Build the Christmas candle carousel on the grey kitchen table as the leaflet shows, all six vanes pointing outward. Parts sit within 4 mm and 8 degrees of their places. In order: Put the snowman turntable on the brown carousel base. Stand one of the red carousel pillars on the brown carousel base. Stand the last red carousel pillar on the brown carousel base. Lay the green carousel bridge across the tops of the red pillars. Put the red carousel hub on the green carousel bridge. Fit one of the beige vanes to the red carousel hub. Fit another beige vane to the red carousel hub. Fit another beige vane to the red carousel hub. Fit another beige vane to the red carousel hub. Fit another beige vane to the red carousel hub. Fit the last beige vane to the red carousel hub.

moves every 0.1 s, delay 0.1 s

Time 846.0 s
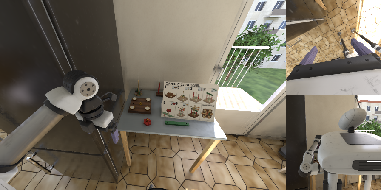C535 R467588311499600500594501466110e422571243

hold
R500497500
R500491500e500491500
R500483500e500483500
R500476500e500477500
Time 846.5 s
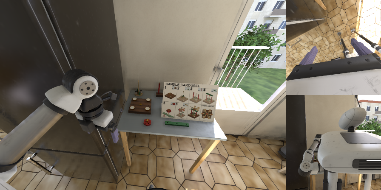C535 R467587311499600500594501466110e422572244

R500476500e500478501
R500478500e500479501
R500478500e500478500
R500479500e500478499
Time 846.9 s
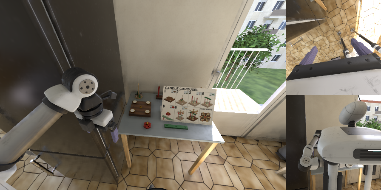C535 R467586311499600500594501466110e422571244

R500482500e500481499
R500489500e500486499
hold
hold
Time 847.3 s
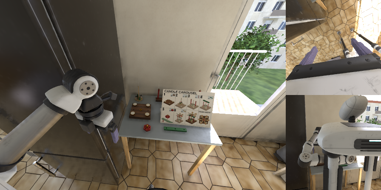C535 R467587311499600500594501466110e422571244

hold
hold
hold
B501499501
B506496503
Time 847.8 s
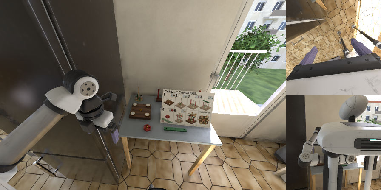C535 R467587311499600500594501466110e422571243

B513492507
B520488511
B527483515
B534479518
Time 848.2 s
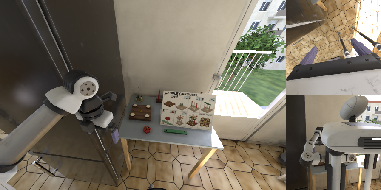C535 R467587311500600500594501466110e421571243

B540476522
B545473525
B549470527
B553468529
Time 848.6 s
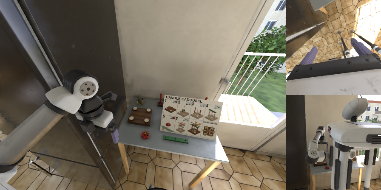C535 R467587311500600500594501466110e420571242

B556466531
B559465532
B561464533
B561463534
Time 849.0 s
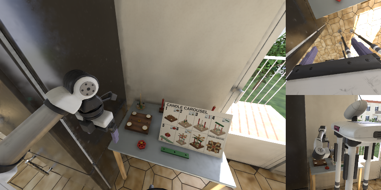C535 R467587311500600500594501466110e420571242

B560463534
B559465532
B558466531
B555467530
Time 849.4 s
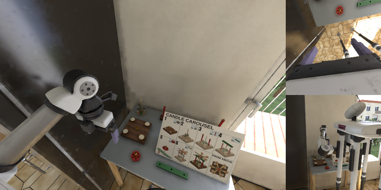C535 R467587311499600500594501466110e419571242

B550469528
B546472525
B541475523
B535479520
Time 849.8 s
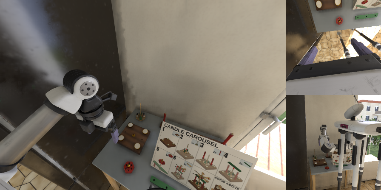C535 R467587311499600500594501466110e420571243

B529483516
B522486512
B515490508
B508495504
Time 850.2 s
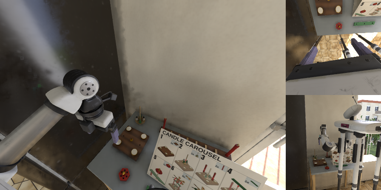C535 R467587311499600500594501466110e421571243

hold
hold
hold
hold
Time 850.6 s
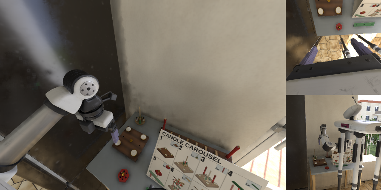C535 R467587311499600500594501466110e422571244

hold
hold
hold
R505505514500500500460e501485503
R510510529500499500460e504467510
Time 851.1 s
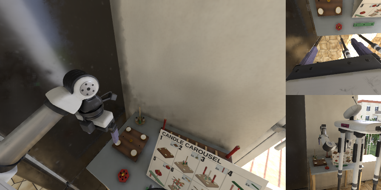C535 R467587311499600500594501466110e422571243

R514514543500496500460e509451519
R517515552500493500500e510458535
R518516558501489500460e511475551
R519516562501486500463
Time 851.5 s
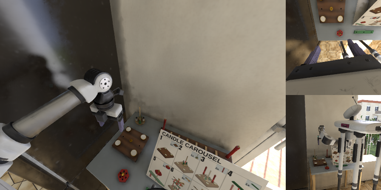C535 R472593328499600499596500471081e425554253

R520517562501485500500e513501562
R521519562501484500500e515510561
R521522561501484500500e520510559
R520523561501485500500e524508555
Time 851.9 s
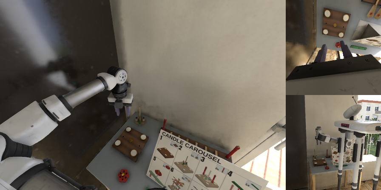C535 R481600354500600499600500493044e431553279

R520525560501485500500
R521527559501485500500
R521528557501486500500
R520529555501487500500
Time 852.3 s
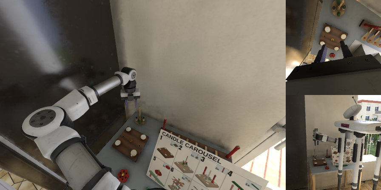C535 R490611379500600499599500515044e442558302

R517527549501491500500
R514524541501495500500
R511521531
R508518521
